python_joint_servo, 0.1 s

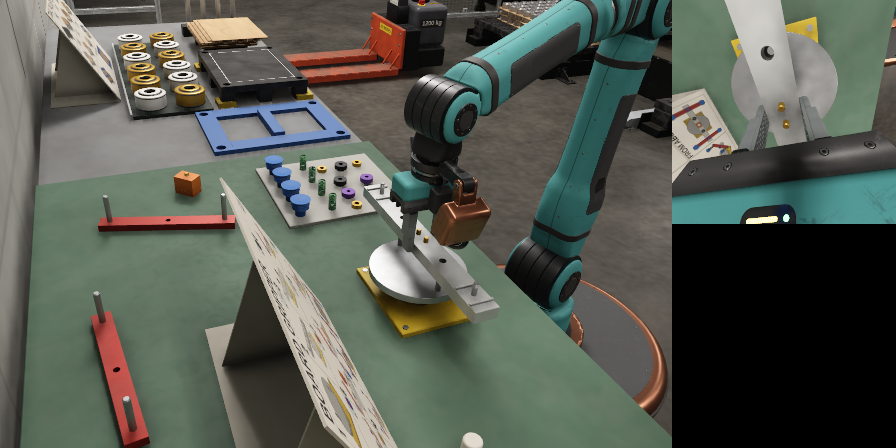R joints -18 -13 117 0 75 -72, 498 140 107, 0 0 -100, -100 1 0, 40. Base. Camera 941 796 632, -34 -77 -54, -92 38 4
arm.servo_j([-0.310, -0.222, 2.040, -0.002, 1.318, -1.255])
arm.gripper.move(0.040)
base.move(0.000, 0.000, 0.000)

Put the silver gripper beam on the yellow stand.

arm.servo_j([-0.310, -0.220, 2.059, -0.002, 1.298, -1.255])
arm.gripper.move(0.030)
base.move(0.000, 0.000, 0.001)
